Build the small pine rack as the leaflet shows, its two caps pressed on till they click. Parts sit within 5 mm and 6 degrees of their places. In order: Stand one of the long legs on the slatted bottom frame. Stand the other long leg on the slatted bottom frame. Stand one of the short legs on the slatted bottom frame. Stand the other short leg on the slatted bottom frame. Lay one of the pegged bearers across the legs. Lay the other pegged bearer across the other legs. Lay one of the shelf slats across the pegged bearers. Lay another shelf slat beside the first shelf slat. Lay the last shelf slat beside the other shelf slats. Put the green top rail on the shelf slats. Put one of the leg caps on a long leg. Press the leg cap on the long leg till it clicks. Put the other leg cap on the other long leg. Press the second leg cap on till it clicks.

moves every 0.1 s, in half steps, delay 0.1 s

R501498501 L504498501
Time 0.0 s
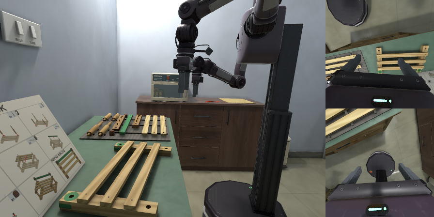C512 R554540555500600500527500596110e634516585 L521519434500600500473500404110e584417411

B501501495
B503504483
R501500501 B507509467
B510513453
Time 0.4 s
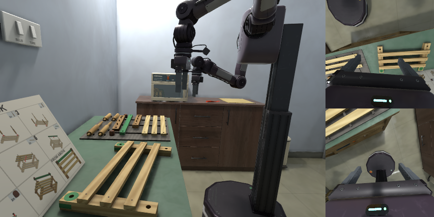C512 R554539557500600500530500595110e634516585 L517519437500600500470500405110e581418412

B512515442
B514517435
B515517431
B514517433
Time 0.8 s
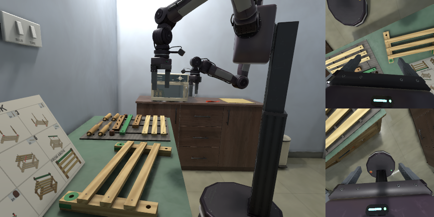C512 R553540566500600500545500589110e637516581 L497520453500600500455500411110e555418419

B513515439
B511513449
B508509462
B504506478
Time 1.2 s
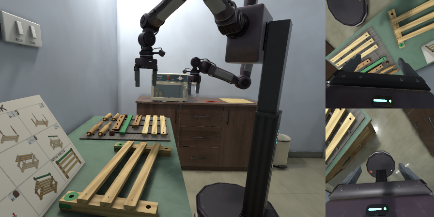C512 R555540579500600500562500579110e640516576 L478519480500600500438500421110e530417433

B501503490
B501504488
B502508474
B503514457
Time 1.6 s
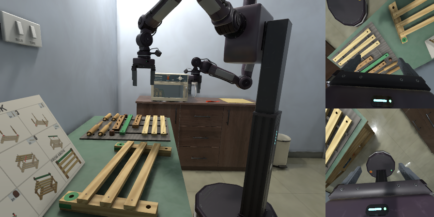C512 R557539581500600500566500575110e641516575 L475519485500600500434500425110e523417437

B505518444
B506520436
B506521432
B506522432
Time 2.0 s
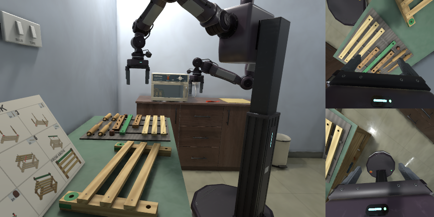C512 R561540588501600500578500563110e643516567 L464520508501600500422501437110e505418451

B506520436
B505517445
B504513457
B502509472
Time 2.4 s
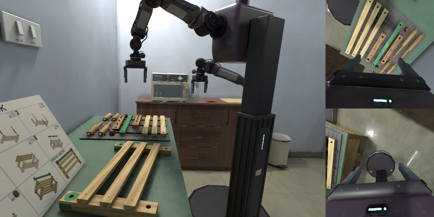C512 R568540594500600500588500547110e645516558 L458519533500600500412500453110e487417470

B501504487
B499503491
B498507480
B498512463
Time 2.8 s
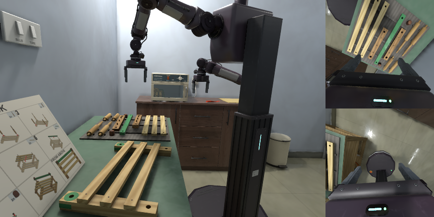C512 R570540595500600500590500544110e645516555 L457519539500600500410500456110e482417477

B498517449
B497520439
B497522433
B497523432
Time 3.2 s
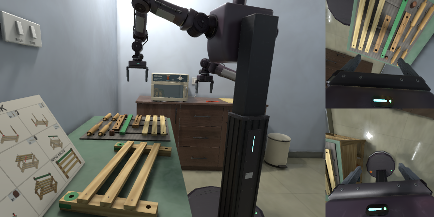C512 R578540596500600500596500528110e645516546 L457520560500600500404500473110e473418492

B497522435
B497519442
B497515453
B498510467
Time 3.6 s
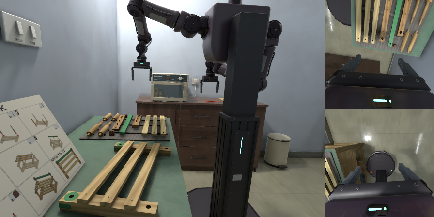C512 R587540595500600500600500509110e644516532 L462519583500600500400500491110e464418513

B499505483
hold
hold
hold
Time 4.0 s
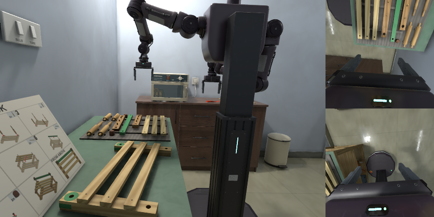C512 R590540594500600500600500504110e643516528 L464519588500600500400500496110e462417521

hold
hold
R501502499 L501502496
R503512497e497514503 L503510497e500516503
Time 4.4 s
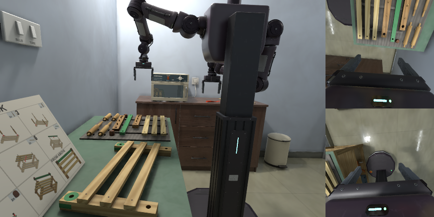C512 R590540594500600500600500504110e643516528 L464519588500600500400500496110e462418521

R503526497e497528503 L503524497e500530503
R503538497e497538503 L503536497e500540503
R501548499e499540501 L501546499e499546504
R501550499e500542500 L501550499e497548506
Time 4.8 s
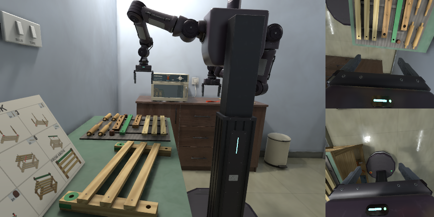C512 R590547594500600500600500504110e643521528 L464526588500600500400500496110e462423521

R501544499e499540501 L503542497e499544504
R503540497e497540503 L503536497e500540503
R503538497e497540503 L501536496e500540503
R503538497e497540503 L501538496e500542503
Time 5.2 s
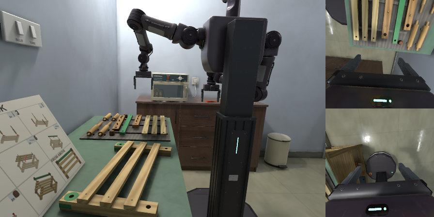C512 R590557594500600500600500504110e643530527 L464536588500600500400500496110e462433521

R501538499e497540503 L503536497e500542503
R501538499e497540503 L503536497e500542503
R501538499e497540503 L501538499e500542503
R501540499e497540503 L501540499e500542503
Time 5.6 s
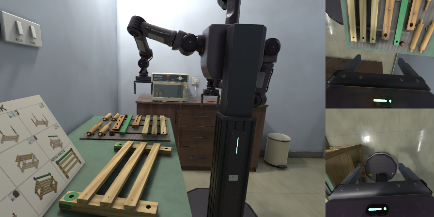C512 R590566594500600500600500504110e643539527 L464545588500600500400500496110e462442521

R501538499e499540504 L503538497e500542503
R503536497e499540504 L503534497e501540501
R503528497e497540506 L501526496e501536499
R501518499e494530506 L501516496e503524500
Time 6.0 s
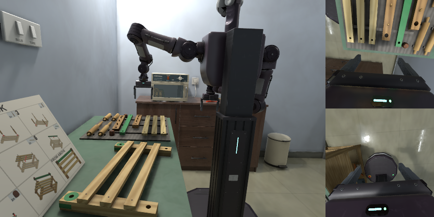C512 R590574594500600500600500505110e643548528 L464554588500600500400500496110e462451521

hold
hold
hold
hold
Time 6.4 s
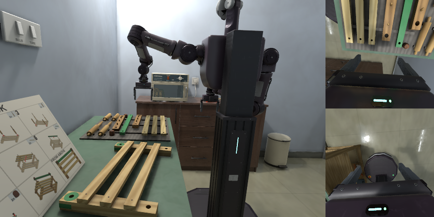C512 R590576594500600500600500504110e643552528 L464555588500600500400500496110e462453521

hold
L496496490499500501460
L489496480497500500460
L479494462494500500460
R503498497 L465494445490500499500
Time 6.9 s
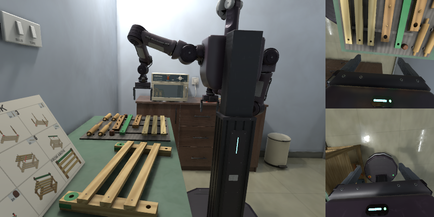C512 R590576594500600500600500504110e643552528 L463555586500600499400500496110e462453520

L452494426486502500460
L442498414483502500460
L436500405483500500468
L434504400482500501500
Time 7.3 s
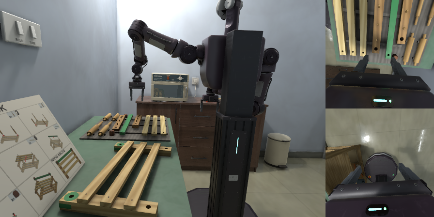C512 R590576594500600500600500504110e643552528 L452554571501599489400500496059e464447515

L432508398482500501500
L432512398482500499500e504490510
L432514401482502499500
L432514401482502501500
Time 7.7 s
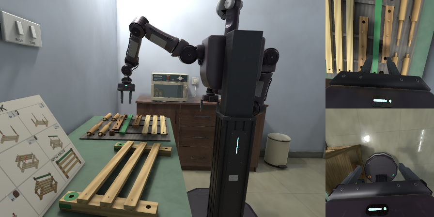C512 R590576594500600500600500504110e643552528 L437556549501597476400500496041e466443514

L432516401482500501500
L434518400482500501500
L434518400483502500500
L435518404483502500500
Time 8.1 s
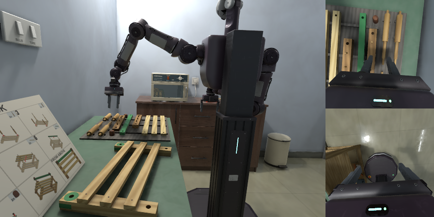C512 R590576594500600500600500504110e643552528 L421561528501593462400500497041e465446517

L441516412484500501500
L449512424484500501500
L462508439487502501500
L472506455490500501500
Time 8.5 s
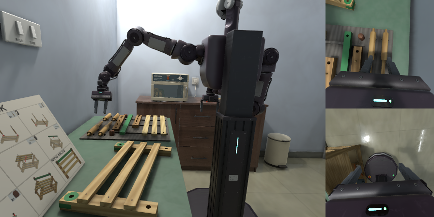C512 R590576594500600500600500504110e643552528 L408564509502587451400501498041e462455520

L486502475496500501500
hold
hold
hold
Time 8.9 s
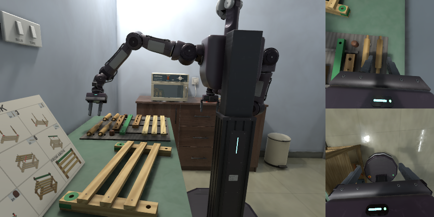C512 R590576594500600500600500504110e643552528 L403566503501585448400500498041e460459521

hold
hold
L506498497
hold
hold
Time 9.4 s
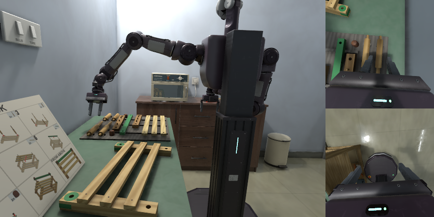C512 R590576594500600500600500504110e643552528 L404566503501585448400500498041e460459521

hold
L504506493
L503516486
L503532477
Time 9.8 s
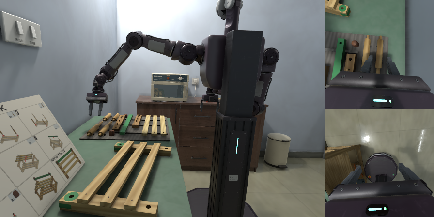C512 R590576594500600500600500504110e643552528 L404566503501585448400500498041e460459520

L501546470
L504556467
L504558467
L504550473
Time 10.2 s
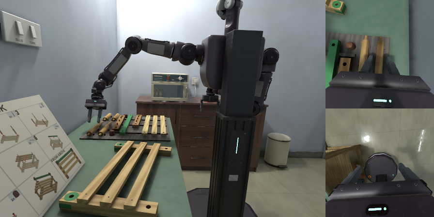C512 R590576594500600500600500504110e643552528 L404576497501585448400500498041e459466519

L504540479
L504526484
L504516487
L503506494
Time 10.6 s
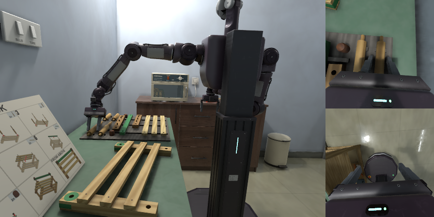C512 R590576594500600500600500504110e643552528 L404586493501585448400500498041e458475516

L503500497
hold
hold
hold
L503498497500498500460
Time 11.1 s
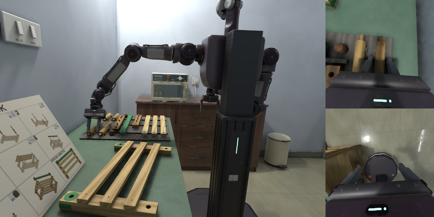C512 R590576594500600500600500504110e643552528 L404587492501585448400500498041e458476516

hold
L506498497500500500500
hold
L503496497
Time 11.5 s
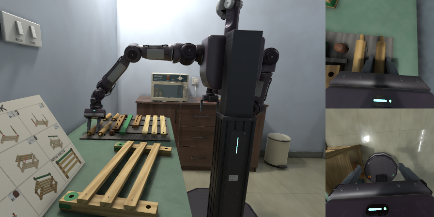C512 R590576594500600500600500504110e643552528 L404587492502585448400500497030e458477516

hold
hold
L504490499
L504484499
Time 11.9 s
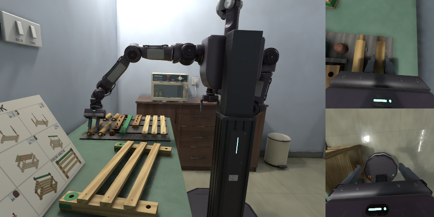C512 R590576594500600500600500504110e643552528 L404587492502585448400500497027e458477516

L503472497
L503462497500502500500
L508454492500504497500
L517450483500508492500e508444520
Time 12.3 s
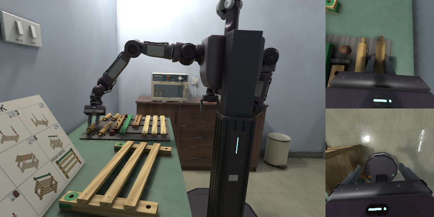C512 R590576594500600500600500504110e643552528 L404581492501585447400500499027e458470517

L525452469500516483500e510448516
L534456455500524475500e510456510
L542462441499532467500
L548462429497538463500
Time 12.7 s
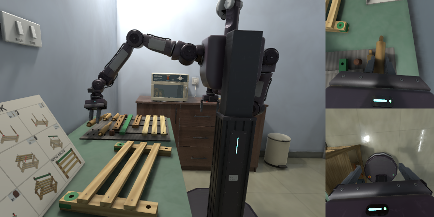C512 R590576594500600500600500504110e643552528 L410571484506584447402515513027e461458520

L549464425497540460500
L549464422497540458500
L547466419497540458500
L544468417497540460500
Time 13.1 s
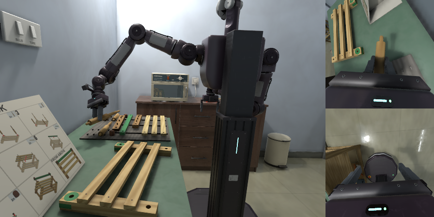C512 R590576594500600500600500504110e643552528 L420564468515580442420544540027e463451523

L542470415497540460500
L541470414499540459500
L538470411497540458500
L535472411499542459500
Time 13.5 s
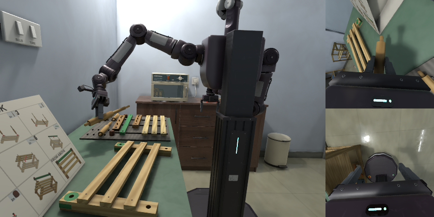C512 R590576594500600500600500504110e643552528 L428558452519574436448563558027e464450525

L533476411499542459500
L530476411497542460500
L530478408496540459500
L527480408497540460500
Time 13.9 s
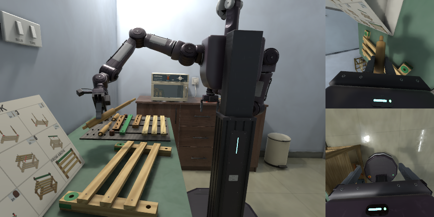C512 R590576594500600500600500504110e643552528 L436552430520566427496575566027e462455526

L521484408499542459500
L521486408499542459500
L518488408497542460500
L514492409497542460500
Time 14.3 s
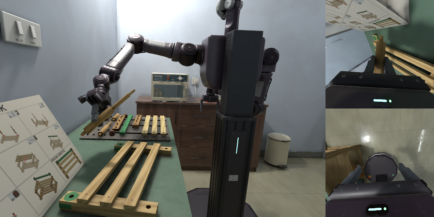C512 R590576594500600500600500504110e643552528 L441549409515559421540570559027e460464522

L513494408497542458500
L510498408499542459500
L507502408497540460500
L506504409497540460500
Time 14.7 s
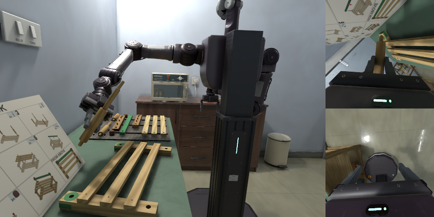C512 R590576594500600500600500504110e643552528 L443549389507554416576552540027e458474514

L501510411499542459500
L500512412499542459500
L497518415497540460500
L494522421497538463500
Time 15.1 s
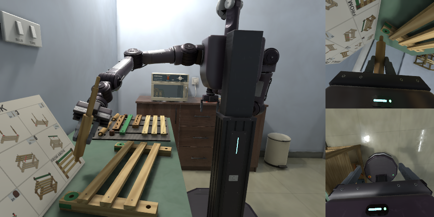C512 R590576594500600500600500504110e643552528 L443551372499552414595528516027e460486500

L494530435499534470500
L496532448499526476500
L497534466500518483500
L499532482500510492500
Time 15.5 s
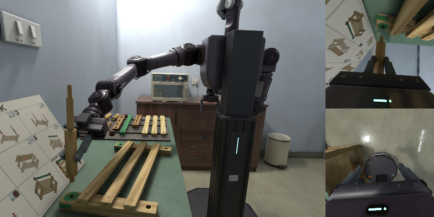C512 R590575594500600500600500504110e643552528 L441557357490552415599504491027e467496485

L500526494500504497500
L500522500
L500512503
hold
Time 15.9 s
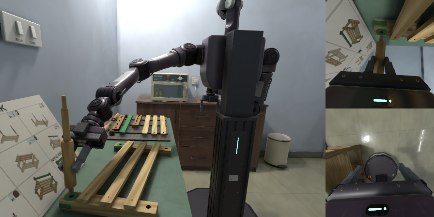C512 R590575594500600500600500504110e643552528 L441563354488553416599500486027e471499480

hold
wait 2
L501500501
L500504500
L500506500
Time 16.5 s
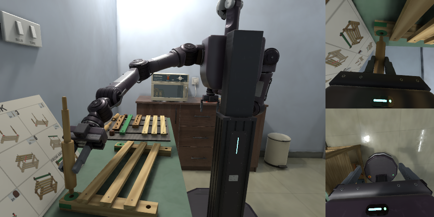C512 R590575594500600500600500504110e643552528 L441564355488553416599500486027e471500480

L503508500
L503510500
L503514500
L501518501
